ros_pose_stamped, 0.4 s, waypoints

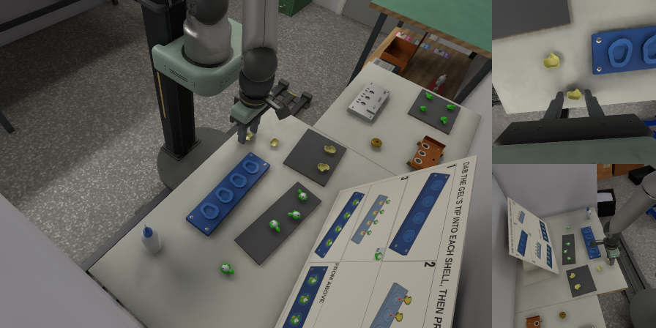R 335 -184 19, 0 0 -100, -3 -100 0, 41. Base. Camera 601 -662 636, -28 52 -81, 80 59 10
pose: {position: {x: 0.3346, y: -0.1839, z: 0.0186}, orientation: {x: -1.000, y: 0.015, z: 0.000, w: 0.001}}
gripper: {position: 0.0406}
base: {forward: 0.0000, left: 0.0000, turn_left: 0.000}

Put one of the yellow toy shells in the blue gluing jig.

pose: {position: {x: 0.3347, y: -0.1841, z: 0.0180}, orientation: {x: -1.000, y: 0.016, z: -0.001, w: 0.001}}
gripper: {position: 0.0246}
